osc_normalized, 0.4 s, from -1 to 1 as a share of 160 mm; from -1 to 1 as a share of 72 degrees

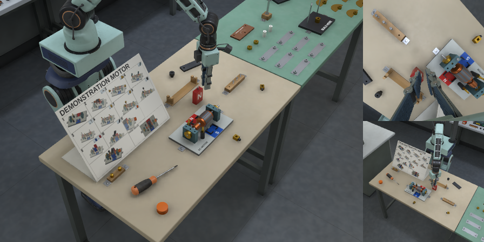R 489 227 121, 0 0 -100, 84 -54 0, 16. Base. Camera 1271 -943 1301, -43 56 -71, 79 61 0

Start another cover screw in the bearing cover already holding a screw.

[0.000, 0.000, 0.000, 0.000, 0.000, 0.000, 0.77, 0.055, 0.352, -0.001]
